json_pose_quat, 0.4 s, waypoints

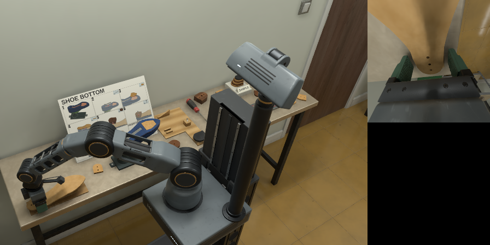R 514 -351 27, 0 -1 -100, 5 100 -1, 79. Base. Camera 639 658 1293, -48 -57 -67, -81 59 7
{"arm": {"position": [0.514, -0.351, 0.027], "rotation": [0.001, -0.026, -1.000, 0.003], "gripper": 0.079}, "base": [0.000, 0.000, 0.000]}

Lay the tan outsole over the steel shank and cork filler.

{"arm": {"position": [0.514, -0.351, 0.028], "gripper": 0.039}}
